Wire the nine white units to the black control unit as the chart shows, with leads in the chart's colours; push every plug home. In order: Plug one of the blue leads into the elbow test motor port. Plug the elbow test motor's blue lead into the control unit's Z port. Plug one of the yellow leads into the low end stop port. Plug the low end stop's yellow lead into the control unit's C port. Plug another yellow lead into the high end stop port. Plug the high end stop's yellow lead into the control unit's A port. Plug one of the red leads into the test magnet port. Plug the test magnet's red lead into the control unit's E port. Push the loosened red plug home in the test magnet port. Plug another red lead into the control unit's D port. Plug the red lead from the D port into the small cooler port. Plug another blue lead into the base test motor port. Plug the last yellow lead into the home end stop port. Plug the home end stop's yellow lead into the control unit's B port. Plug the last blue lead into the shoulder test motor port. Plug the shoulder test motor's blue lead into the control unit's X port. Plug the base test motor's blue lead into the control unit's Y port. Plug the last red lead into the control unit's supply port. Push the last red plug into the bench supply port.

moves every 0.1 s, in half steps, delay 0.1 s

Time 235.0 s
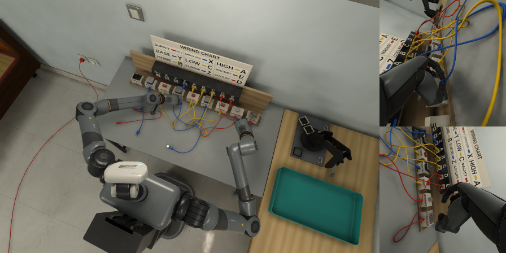C570 R573775347544584533459485590016t518523607i526569609m506544575r487540567e564768227 L477816410520584551402514515002t516468607i525443609m506455564r486457556e374741355

Lt503491496i500509495
hold
hold
L500502500501500496500
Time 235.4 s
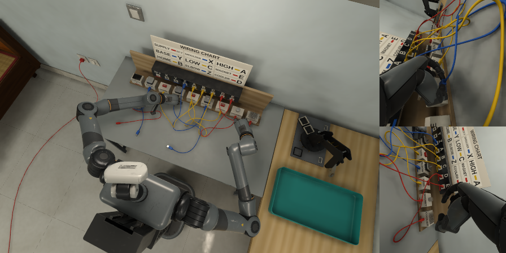C570 R573775347544584533459485590016t518523607i526569609m506544575r487540567e564768227 L477816410520583551402515515003t516468607i525443609m506454563r486457556e374741355

L500506500501502492500
L498510500501502492500
L495510503501500492500
L499506506501500494500
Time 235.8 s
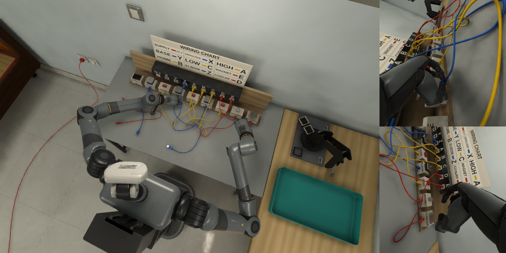C570 R573774347544584533459485590016t518523607i526569609m506544575r487540567e564768227 L477817411525582552403520516003t516468607i525443609m506454563r486457556e371749352

L503502507
L504500511500500498500
L504500513
L505500509507500497500
